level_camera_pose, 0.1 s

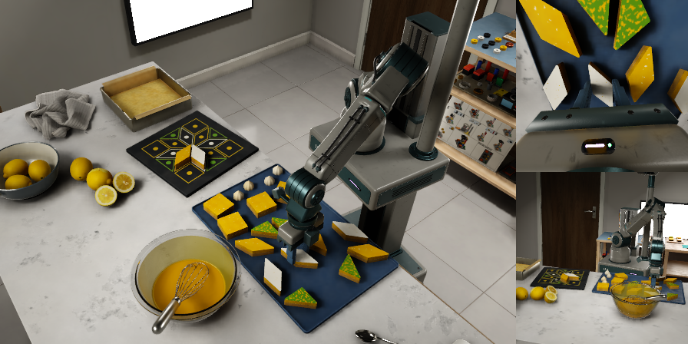R 105 976 781, -1 100 -1, 74 1 68, 37. Base. Camera 1004, 0 67 74, 100 -1 0
R526744445499600499574501568037 B500500500

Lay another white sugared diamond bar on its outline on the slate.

R526741445499600499574501568035
